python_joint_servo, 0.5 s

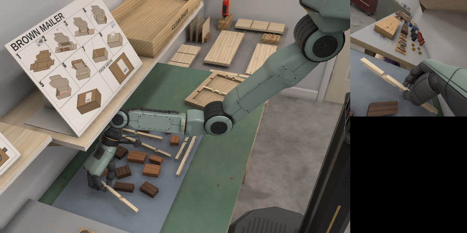R joints -21 37 62 28 -74 -51, 682 346 68, 1 0 -100, 34 94 1, 6, tips 20 42 148, 31 68 150, 8 68 150, -13 50 68. Torso joints 668. Base. Camera 122 996 1050, 30 -71 -64, -93 -36 -3
arm.servo_j([-0.368, 0.649, 1.078, 0.494, -1.295, -0.889])
arm.gripper.move(0.006)
arm.move_thumb(0.020, 0.042, 0.148)
arm.move_index(0.031, 0.068, 0.150)
arm.move_middle(0.008, 0.068, 0.150)
arm.move_ring(-0.013, 0.050, 0.068)
torso.move(0.668)
base.move(0.000, 0.000, 0.000)

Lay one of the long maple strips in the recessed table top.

arm.servo_j([-0.207, 0.415, 1.477, 0.462, -1.419, -0.765])
arm.gripper.move(0.000)
arm.move_thumb(0.022, 0.064, 0.140)
arm.move_index(0.029, 0.057, 0.146)
arm.move_middle(0.007, 0.057, 0.145)
arm.move_ring(-0.013, 0.051, 0.067)
